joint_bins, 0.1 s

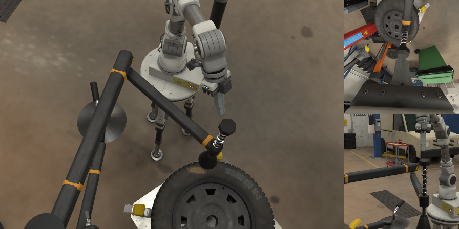R joints -10 9 26 60 7 89 -32, 408 284 1521, 21 37 -90, -92 39 -6, 0. Torso joints 415. Camera 861 247 2378, -40 -10 -91, -37 93 6

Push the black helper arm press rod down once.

125 130 129 131 126 123 130 3 128
